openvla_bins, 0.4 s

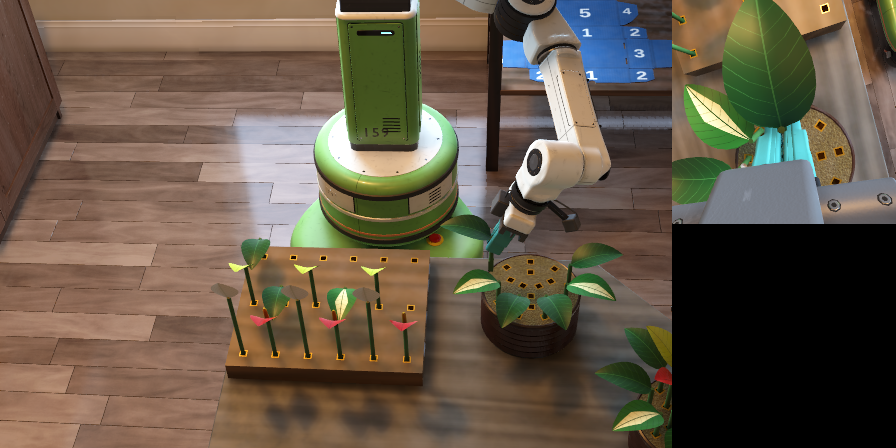R 290 36 1892, -31 61 73, 22 -70 68, 7. Base. Camera 2351, -8 -70 -71

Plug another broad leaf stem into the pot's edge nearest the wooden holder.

132 135 134 129 133 135 0 128 128 128
